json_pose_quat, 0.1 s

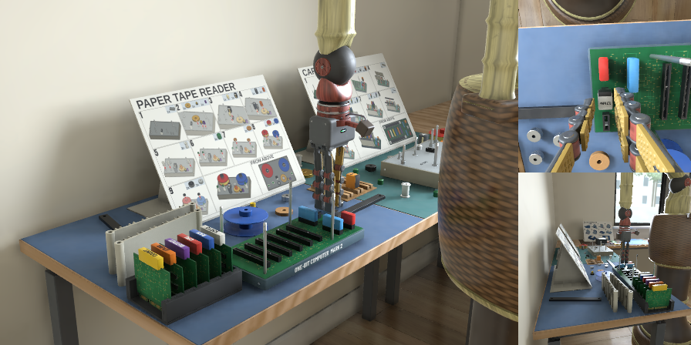R 366 234 77, 0 0 -100, -41 91 0, 26. Base. Camera -691 822 538, 88 -36 -32, -38 -93 -1
{"arm": {"position": [0.366, 0.234, 0.077], "rotation": [0.002, 0.211, -0.977, 0.001], "gripper": 0.026}, "base": [0.000, 0.000, 0.000]}

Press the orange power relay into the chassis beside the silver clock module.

{"arm": {"position": [0.383, 0.218, 0.105], "rotation": [0.003, 0.211, -0.977, 0.003], "gripper": 0.030}}
